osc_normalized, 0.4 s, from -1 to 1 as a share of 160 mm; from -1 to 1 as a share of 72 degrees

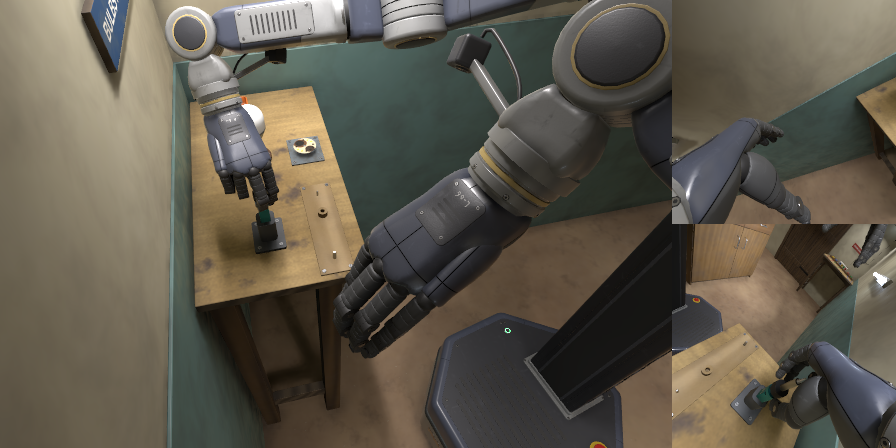R 546 -373 119, 0 1 -100, -5 100 1, 28, tips 15 25 124, 24 68 125, 7 68 125, -10 40 66, -22 40 59. L 491 -51 274, 0 0 -100, -100 0 0, 96, tips 15 12 123, 21 -106 124, 4 -106 125, -13 -107 122, -28 -104 102. Base. Camera 628 101 619, -26 -57 -78, -91 42 0

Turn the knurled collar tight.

[0.000, 0.000, 0.000, -0.002, -0.004, -0.045, 0.64, 0.000, 0.033, 0.000, 0.000, -0.044, 0.001, 0.000, -0.044, 0.000, 0.000, 0.000, 0.000, 0.000, 0.000, 0.000, 0.002, 0.001, -0.001, 0.000, 0.000, 0.000, -1.00, 0.000, 0.000, 0.000, 0.000, 0.000, 0.000, 0.000, 0.000, 0.000, 0.000, 0.000, 0.000, 0.000, 0.000, 0.000, 0.000, 0.000, 0.000]
